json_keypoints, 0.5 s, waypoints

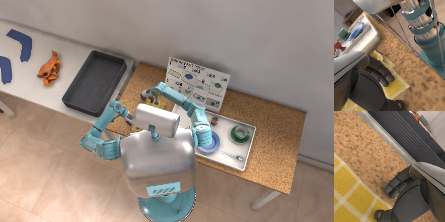R 547 28 15, 0 0 -100, 50 86 0, 36, tips 15 21 124, 21 72 125, 4 72 126. L 363 145 15, 0 0 -100, 50 86 0, 40, tips 15 -19 124, 21 -74 125, 4 -74 125. Base. Camera -497 -30 1847, 46 -3 -89, -14 -99 -4
{"right": {"points": [546.8, 27.4, 134.7, 533.1, 3.6, 14.6, 561.2, 51.9, 14.8], "thumb": [15.1, 21.2, 124.0], "index": [21.2, 71.7, 125.5], "middle": [4.4, 72.5, 125.5]}, "left": {"points": [363.8, 145.7, 134.5, 378.4, 171.4, 14.4, 348.0, 119.2, 14.7], "thumb": [15.2, -18.7, 124.1], "index": [21.3, -74.2, 125.1], "middle": [4.0, -74.0, 125.0]}, "base": [0.0, 0.0, 0.000]}

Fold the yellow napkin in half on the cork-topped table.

{"right": {"points": [547.7, 27.1, 132.5, 537.9, 10.2, 12.5, 557.6, 44.1, 12.5], "thumb": [14.9, 28.9, 124.8], "index": [21.2, 62.6, 125.5], "middle": [4.4, 62.0, 125.6]}, "left": {"points": [364.0, 144.9, 132.5, 373.3, 162.6, 12.5, 353.1, 127.9, 12.5], "thumb": [15.2, -25.0, 124.4], "index": [21.4, -68.8, 125.3], "middle": [4.0, -67.9, 125.0]}, "base": [0.0, 0.2, 0.000]}
